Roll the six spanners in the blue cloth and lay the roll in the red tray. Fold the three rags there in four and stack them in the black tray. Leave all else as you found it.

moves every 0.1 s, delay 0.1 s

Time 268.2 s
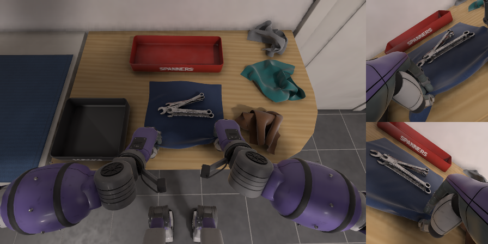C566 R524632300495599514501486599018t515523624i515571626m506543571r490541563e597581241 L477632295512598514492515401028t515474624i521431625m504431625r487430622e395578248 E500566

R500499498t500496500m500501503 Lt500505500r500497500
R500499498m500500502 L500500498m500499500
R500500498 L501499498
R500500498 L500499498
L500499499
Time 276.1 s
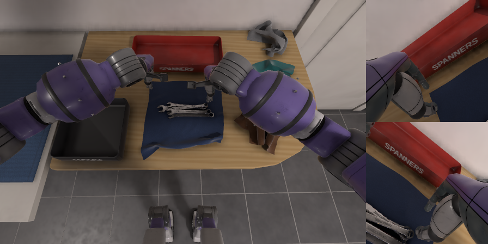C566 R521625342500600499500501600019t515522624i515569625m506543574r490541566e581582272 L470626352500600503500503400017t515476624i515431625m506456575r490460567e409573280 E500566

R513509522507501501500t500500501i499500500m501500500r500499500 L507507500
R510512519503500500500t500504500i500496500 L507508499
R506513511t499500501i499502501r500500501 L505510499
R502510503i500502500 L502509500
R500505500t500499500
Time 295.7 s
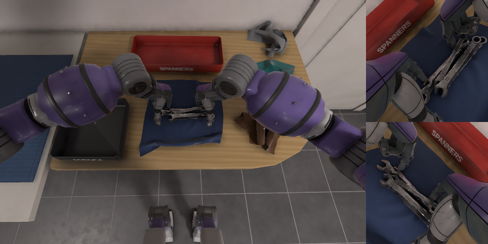C566 R514630322500594465469534589051t515501624i515592625m506543574r490541566e583580273 L481630323500593464468466411051t515498625i515409625m506456574r490460566e408572280 E500566

hold
Li500499501
R500498501t500505500i500497500 L500498502t500498500i500507501
R501491505t500511500i500492499 L501491506t500492500i500510501
R501486510501499500500t500513500i500492499 L501486510501501500500t500490500i500511500
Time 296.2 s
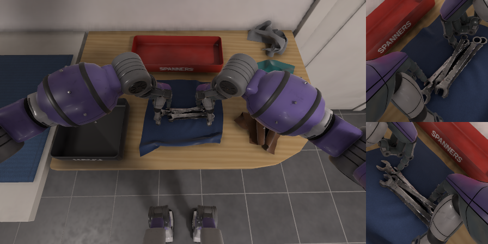C566 R514628323500594465469534589044t515506624i514587626m506543574r490541566e583579274 L481628324500593464468466411045t515496625i515415626m506456574r490460566e408572281 E500566

R501487515502494500500t500505500i500491500 L500487515502506500500t500490500i500503500
R502492517504489501500t500503500 L499491518504511499500t500502500
R503495518506486501500i501497500 L498494519506515498500t500498499i500505499m500500499r500500499
R505497517507485501500t500499500 L496496518507517498500t500499500i500503500m500500501r500499500
R506498515507484502500t500499500i500498500 L494498517507518499500t500496500m500500501
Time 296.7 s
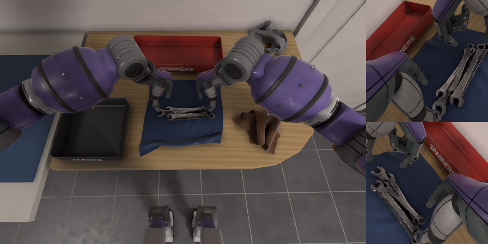C566 R516624331505596473452526584032t515513624i515579625m506543574r490541566e584576278 L481624333495596473450474417034t515488624i515422625m506456574r490460565e408568284 E500566

R507498515507483502500t500505500i500493500m500500499r500500499 L492498517507518499500t500497500i500503500m500500501
R507499515507484501500t500503500i499500500m500500501r500500501 L492499517507518498500t499500500i500500499e494490504
R507499515507484501500i500502500m500500501r500500501 L492499516507517498500t500498500i500499500m500500499r500501500
R505499514507484501500 L493499516507517498500t500499500
R505499514506484502500 L495500516506517499500
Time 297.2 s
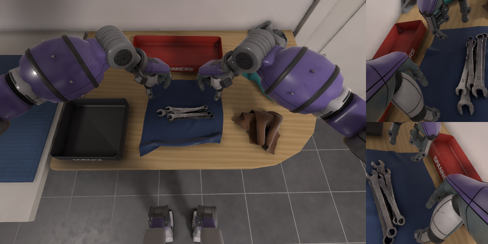C566 R520623340509599487429515568030t515516624i515578625m506543575r490541566e587572279 L477623343491599487425485435031t515485625i515422625m506456574r490460566e406564286 E500566

R504500514505484502500 L497500516505518498500
R503501515505483503500 L499501515504518497500
R501503515503482504500 L499503516503519496500
R501505515502482504500 L500505515502519496500
R501507515502482504500 L500507515502518496500
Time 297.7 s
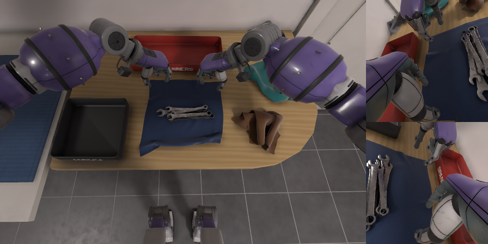C566 R521625349505600497409506540030t515516624i515578625m506543575r490541566e586569283 L476625352495600497406494466031t515485625i515422626m506457574r490460566e409563290 E500566

R501509515502482504500 L501509515502518496500
R501510515502483504500 L500510515501519496500
R501511514501484503500 L500511514501518497500
R500509511501486502500 L500509511502514497500
R500506507501490502500 L500507507501510498500
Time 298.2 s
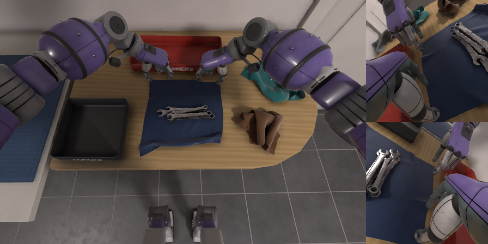C566 R521630356499600500401499513030t515516624i515578625m506543575r490541566e576569290 L476630359501600500400501495031t515485625i515422626m506457574r490460566e422564296 E500566

R500503503
hold
L500500500
hold
R501501500 L500501500
R502504499 L500504498
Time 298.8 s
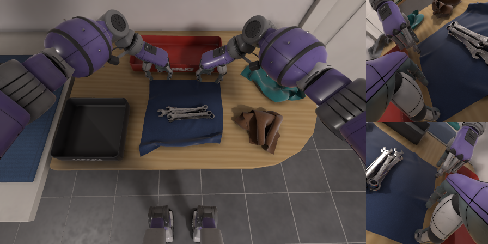C566 R521631356498600500401498511030t515516624i515578625m506543575r490541566e575569291 L476631359501600500400501498031t515485625i515422626m506457574r490460566e424564298 E500566

R502507497 L500507497
R502508496 L500509497
R502507497 L500507497
R502504499 L500504498
hold
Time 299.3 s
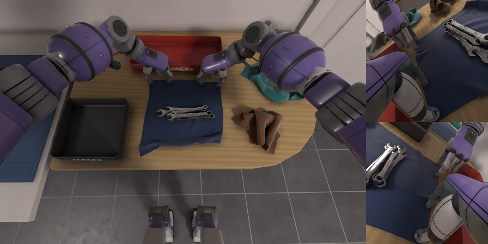C566 R522634355498600500401498511030t515516624i515578625m506543575r490541566e575570290 L476634358501600500400501498031t515485625i515422626m506457574r490460566e424565297 E500566

L500501500
hold
hold
R500501500
R500502500 L500502500
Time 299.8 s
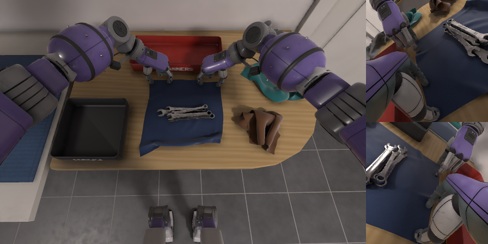C566 R522634355498600500401499511030t515516624i515578625m506543575r490541566e575570290 L476634358501600500400501498031t515485624i515422626m506457574r490460566e424565297 E500566

R500504500 L500503500
R500505500 L500504500
R500506500 Lt500499500
hold
R501505500
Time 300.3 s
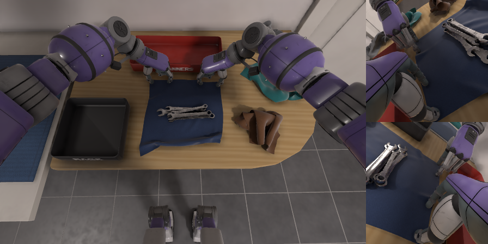C566 R522634356499600500401499511030t515515624i515578625m506543575r490541566e574570291 L476634359501600500400501498031t515485624i515422626m506457574r490460566e425565297 E500566

R501505499500499501500
L499504500
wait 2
R500505500t500504501i500495500 L500504500t500495500i500505500
R499504500t500510500i500490500 L501504500t500490500i500510500
Rt500512500i500488500 L502504500t500488500i500512500
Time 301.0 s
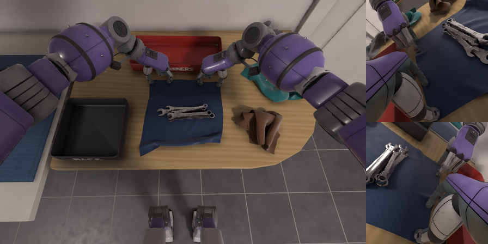C566 R522634356499600500401499510029t515515625i515575626m506543575r490541566e574570291 L476634359501600500400501498029t515484624i515424626m506457574r490460566e425565297 E500566

R498504500t500512500i501487500 L502504500t500488500i500513500
R497504500t500511500i500494500 L502504499t501489500i500507500
R496504500i500496499 L502504499t501496500i501507500
R497504499t501517495i502483494m500500498r500500498 L501504499t501496500
R497504499t503528489i505471487m500500497r500500497 L502504499t501497499i501506499
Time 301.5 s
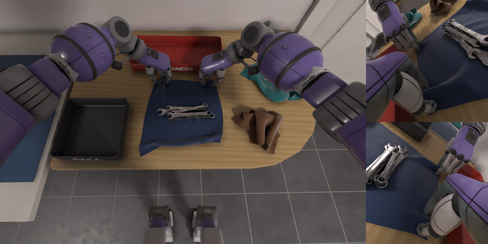C566 R521634355499600500401499510003t515531624i516557624m506543574r490541566e574570291 L478634358501600500400501498009t515471625i515437626m506457574r490460566e425566297 E500566

R497503500t504530486i506470485m500500497r500500497 L502504499t502483495i503518494m500500498r500499498
R497502500t503524489i505477487m500500497r500500497 Lt503472489i505528487m500500497r500500497
R498502500i504477487m500500497r500500497 L501503500t502478491i504523489m500500497r500500497
R498503500t503522490i504478489m500500497r500500497 L501503500t501486495i502516493m500500497r500500497
R497504500t502518493i503482492m500500497r500500497 L502503500t501489496i502513495m500500497r500500497
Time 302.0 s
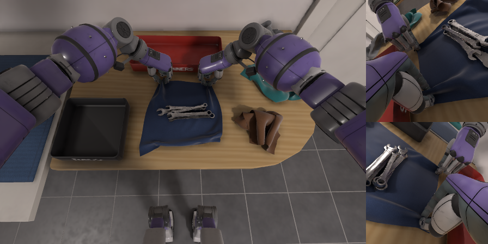C566 R520634355498600500401498510000t515537622i517551623m506543570r490541561e573571291 L479634358502600500400502498000t516461622i517447623m506456571r490460563e426566297 E500566

R497504500t501513496i502487495m500500497r500501497 L502504500t501491497i502511496m500500497r500500497
R497504500t501509498i501492498m500500497r500501497 L502504500t500495499i501507498m500500497r500500497
Rt500506499i500495499m500500497 Lt500497500i501504499m500500497r500499497
Rt500504499i500497499m500500497r500501498 Lt500499500i500502500m500500497
Rt500503500i500499500m500501498r500501500 Lt500499500i500501500m500499498r500498499
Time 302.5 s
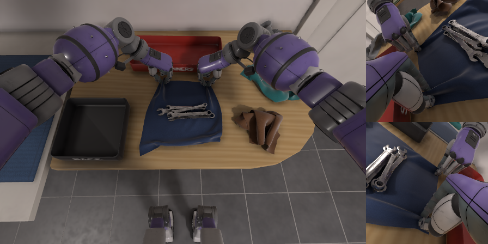C566 R519634356498600500401498510000t516535623i517550624m506544565r490542557e572571291 L480634358502600500400502497000t516463623i517447624m506456566r490459558e426566298 E500566

Rt500502500m500501501r500500501 Lt499500500i500499500m500499500r500499501
Rt500501500i500501501m500500503r500499503 Lm500500502r500500502
Rt500505499i500497499m500500504r500499504 Lt500497500i500502500m500501504r500501503
Rt501510497i501492497r500500502 Lt500492498i501507498m500501502
Rt501516495i502486494m500500499r500501499 Lt501486495i502513495m500500499r500500499
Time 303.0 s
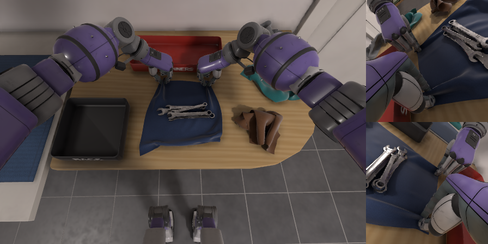C566 R519634356499600500401499510000t515535624i517550624m506544567r490542560e572571291 L480634358501600500400501498000t516463624i517448624m506456568r490459560e426566298 E500566

Rm500500497r500501497 L500505500t501485495i502513494m500500497
Lm500500497r500499497
Ri503486494m500501498r500501498 Lm500500497
Rm500501498 Lm500499498r500499498
hold
Rt502516495 Lm500499499
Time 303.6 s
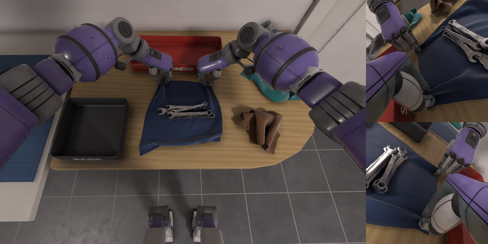C566 R519634356498600500401498510000t515535624i517550625m506545563r490543556e572571291 L480634358501600500400501498000t516463623i517448624m507455563r490457556e426566298 E500566

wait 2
Rr500500499
hold
R500503499501500500500t502517494 L500502499501500500500
R500498498502500500500 L500498498502500500500
R500491495503500500500 L500491495504500500500
R500483492505500500500 L500483492505500500500
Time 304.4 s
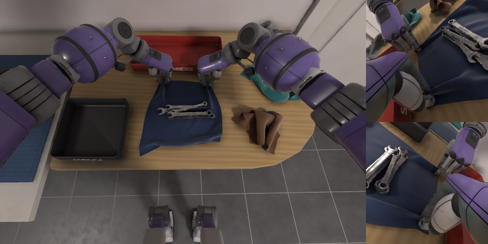C566 R518633355499600502401499510000t515536624i517550625m506545563r490543555e575571289 L480633357501600502400501498000t515462624i517447624m507455563r490457556e423566295 E500566

R500480488506500501500 L500479489506500500500
R500480487506500501500 L500479487506500499500
R500483486505500500500 L500483485505501499500
R500485484505500500500 L500485484505501500500
R500488482506500500500 L500488483506500500500
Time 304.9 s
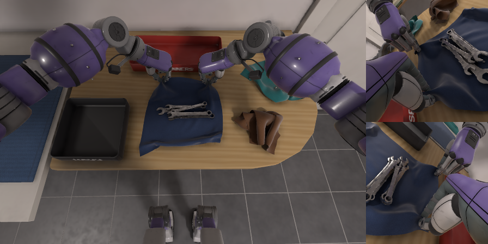C566 R518623349499599513401498510000t515536624i517550625m506545563r490543555e586570283 L480623351502599512400502498000t515462624i517447624m507455563r490457556e410565290 E500566

R500490480506500500500 L500490481506500500500
R500492479506500500500 L500492478505500500500
R500493478505500500500 L500493478505500499500
R500496480504500501500i503485493 L500496480505500499500
R500498484504500501500 L500497484504500500500e488497491
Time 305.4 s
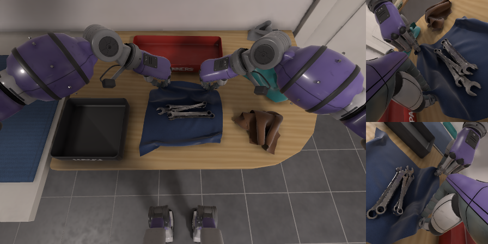C566 R518618339499597523401497510000t515536624i517550625m506545563r490543555e594570274 L480618341502597523400502498000t515462624i517447624m507455563r490457556e401564282 E500566

R500499490 L500499489
R500500495
hold
hold
hold
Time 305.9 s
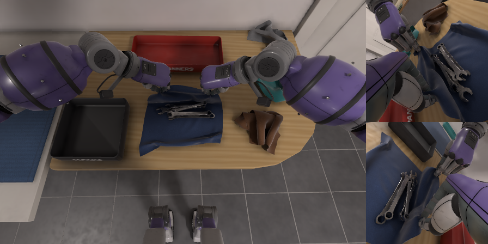C566 R518618335498597526401496510000t515536624i517550625m506545563r490543555e596570271 L480618338501597525400502498000t515462624i517447624m507455563r490457556e399563280 E500566

R500500500
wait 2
R500501495502500500500 L500501495502500500500
R501501489504500500500 L499501489504500500500
R502502482505500500500 L499502482506500500500
R502504478507500499500 L498503478507500500500
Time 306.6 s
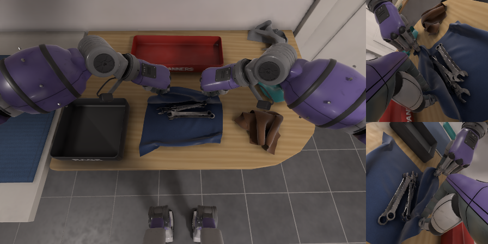C566 R519618331498595530401495510000t515536624i517550625m506545563r490543555e599570267 L479618334501595530400502498000t515462624i517447624m507455563r490457556e396564277 E500566

R501505477508500500500 L499505477507500500500
R501506478507500500500 L498507478508500500500
R501509479507499500500 L499509479507500500500
R500511480506499500500 L499511480506500500500
R501514481506500500500 L499514482506500500500
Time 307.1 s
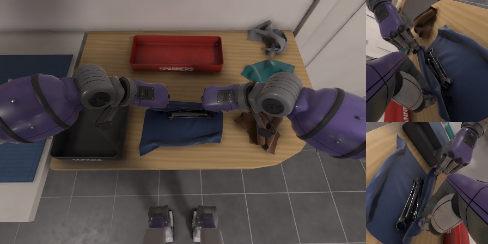C566 R519622320498590543401494509000t515536624i517550625m506545563r490543555e603571256 L479622323501591542400502498000t515462624i517447624m507455563r490457556e391566267 E500566

R501516482506500500500 L500516482506500500500
R500517484505500500500 L500517484505500500500
R500518486503500500500 L500517486503500500500
R500516490502500500500 L500515490502501500500
R500511493 L500512493
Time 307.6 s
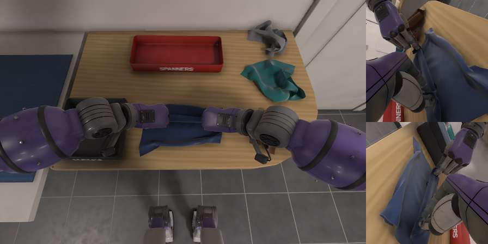C566 R519630313498587549401493508000t515536624i517550625m506545563r490543555e603574247 L479629316502587549400502499000t515462624i517447624m507455563r490457556e391570259 E500566

R500506496 L500507496501500500500
hold
R500501500
hold
hold
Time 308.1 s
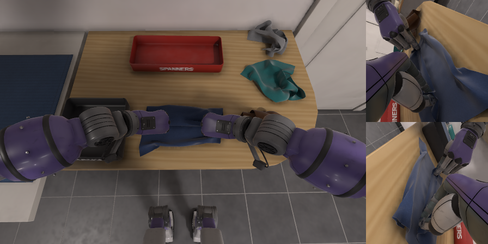C566 R519632312498587550401493508000t515536624i517550625m506545563r490543555e603574246 L479632314502586550400503499000t515462624i517447624m507455563r490457556e391571257 E500566

hold
hold
hold
hold
hold
